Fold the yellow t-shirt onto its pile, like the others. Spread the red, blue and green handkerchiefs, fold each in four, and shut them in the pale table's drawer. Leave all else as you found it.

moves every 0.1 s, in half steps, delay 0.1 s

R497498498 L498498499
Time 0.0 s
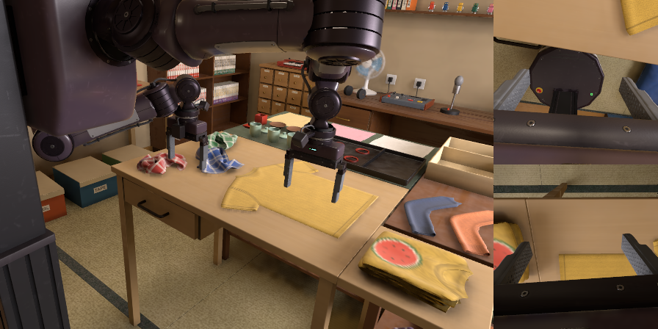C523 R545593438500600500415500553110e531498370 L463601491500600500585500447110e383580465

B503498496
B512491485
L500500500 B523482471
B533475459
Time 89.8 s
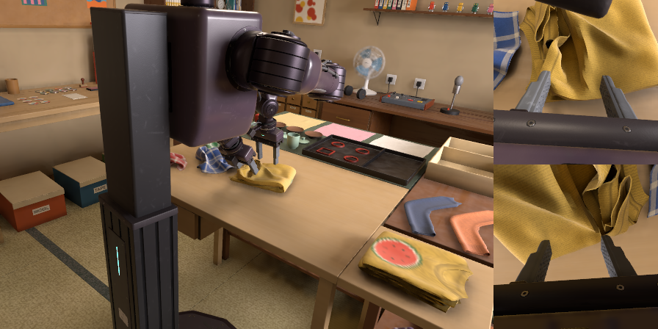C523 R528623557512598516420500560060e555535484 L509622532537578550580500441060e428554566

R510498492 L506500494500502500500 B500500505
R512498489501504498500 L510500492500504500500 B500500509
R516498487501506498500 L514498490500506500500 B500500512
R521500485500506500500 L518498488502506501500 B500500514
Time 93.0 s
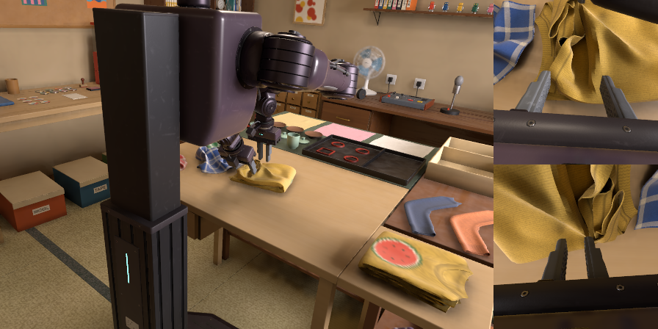C523 R523622558508598517410500544020e565535493 L507623534528578556590500456060e415566550

R488496500497486501500 L493500503502486501500
R491496499500490500500 L493500503500490500500
L494500501500494500500
R498498499500498500500
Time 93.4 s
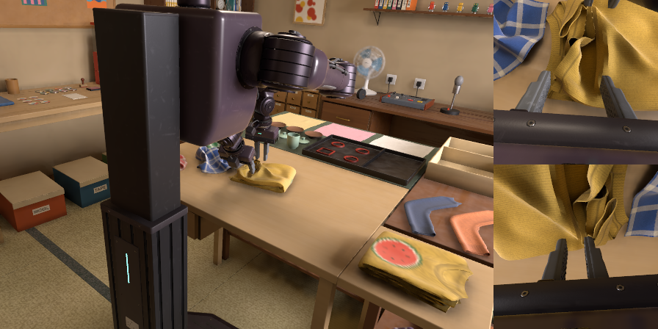C523 R521622558507598516407500537017e564535493 L505623535523578558593500463060e416568549

hold
hold
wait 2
R506500494 L509500494
R513500492 L518502490501500498500
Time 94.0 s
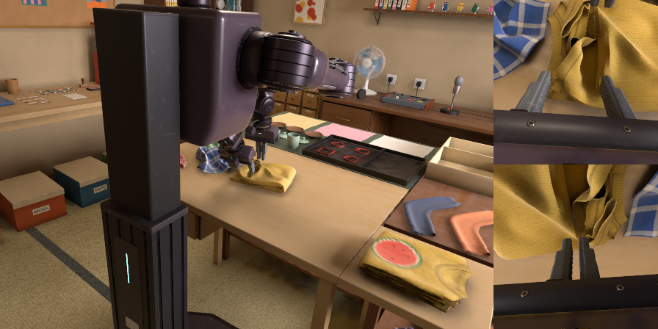C523 R521622558507598516407500537008e564535493 L505623535523578558593500463060e417568549

R515502491 L521502490
R514502493 L520504491
R512504493 L514508493
R508506495 L506510494
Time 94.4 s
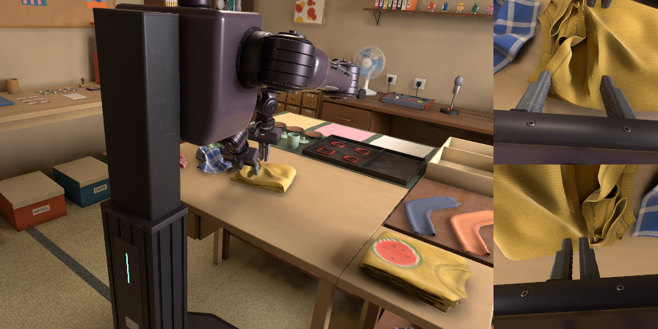C523 R525622557506598516407500537008e566535492 L510624533523578559593500463060e421569548

R502510497 L502514497
R498512499 L499516497
R497512501 L498518499
R498510499 L498518499
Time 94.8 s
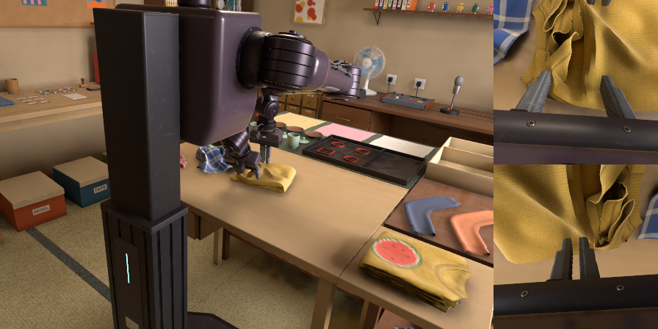C523 R525625557506598516407500537008e566536492 L510628533523578559593500463060e423569549

R498506499
L499502497
L499500497500500500497
L498500499500500500496
